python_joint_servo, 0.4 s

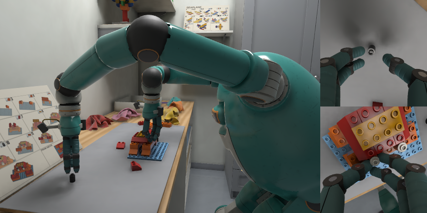R joints 118 28 -76 100 91 -99 -149, 411 38 76, 2 -18 -98, -40 -90 15, 1, tips 0 -10 144, 12 14 147, -12 0 143. L joints 130 64 -117 79 -66 70 -29, 600 292 58, -2 6 -100, 48 -88 -6, 29, tips 0 24 146, 12 -22 146, -12 -23 147. Torso joints 365. Base. Camera 259 883 338, 14 -98 -16, -99 -14 1
right.servo_j([2.055, 0.488, -1.327, 1.745, 1.589, -1.729, -2.602])
right.gripper.move(0.001)
right.move_thumb(0.000, -0.010, 0.144)
right.move_index(0.012, 0.014, 0.147)
right.move_middle(-0.012, 0.000, 0.143)
left.servo_j([2.273, 1.124, -2.043, 1.370, -1.157, 1.214, -0.512])
left.gripper.move(0.029)
left.move_thumb(0.000, 0.024, 0.146)
left.move_index(0.012, -0.022, 0.146)
left.move_middle(-0.012, -0.023, 0.147)
torso.move(0.365)
base.move(0.000, 0.000, 0.000)

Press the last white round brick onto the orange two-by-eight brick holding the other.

right.servo_j([2.067, 0.492, -1.325, 1.751, 1.604, -1.730, -2.596])
right.gripper.move(0.008)
right.move_thumb(0.000, -0.015, 0.144)
right.move_index(0.012, 0.019, 0.147)
right.move_middle(-0.012, 0.005, 0.143)
left.servo_j([2.276, 1.126, -2.043, 1.372, -1.157, 1.216, -0.511])
